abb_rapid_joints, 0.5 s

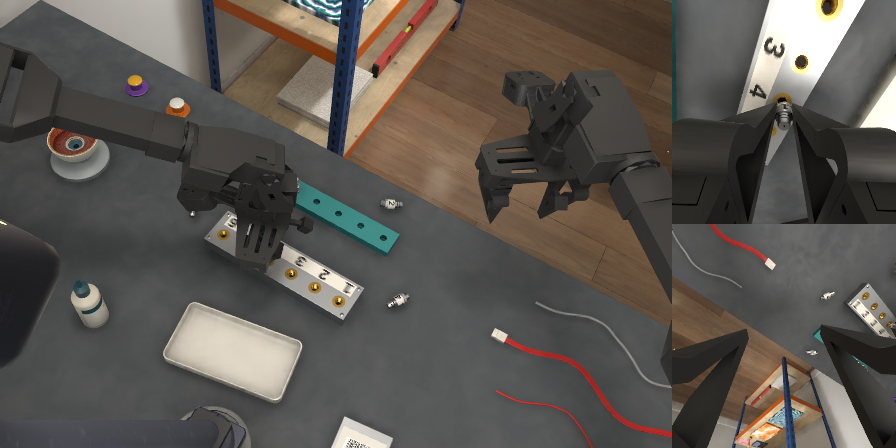R joints 36 8 82 3 90 1, 375 -227 214, -3 4 -100, -58 81 6, 66. L joints 63 26 87 0 68 167, 269 65 47, -1 3 -100, -97 -25 0, 14. Camera -163 -172 882, 52 17 -84, 41 -91 8
T_ROB_R: MoveAbsJ [36.0,7.6,82.5,3.2,90.2,0.6], vmax, fine, tool0;
T_ROB_R: g_MoveTo 66.0;
T_ROB_L: MoveAbsJ [62.8,26.4,87.0,-0.3,68.2,167.1], vmax, fine, tool0;
T_ROB_L: g_MoveTo 13.8;

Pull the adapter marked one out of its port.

T_ROB_L: MoveAbsJ [62.9,24.9,85.8,-0.1,71.1,166.8], vmax, fine, tool0;
T_ROB_L: g_MoveTo 11.2;
